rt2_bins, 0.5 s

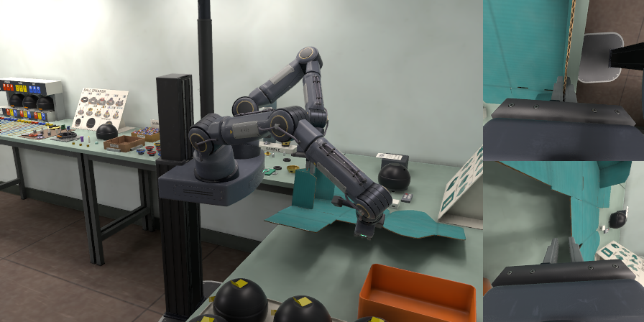R 579 -299 901, -11 72 -68, 9 69 72, 20. L 363 45 915, -3 -26 -97, -99 14 0, 2. Base. Camera 600 -1501 1475, -30 91 -30, 95 31 -1

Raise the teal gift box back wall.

0 132 153 99 144 127 127 115 128 128 128 128 128 128 254 128 128 128
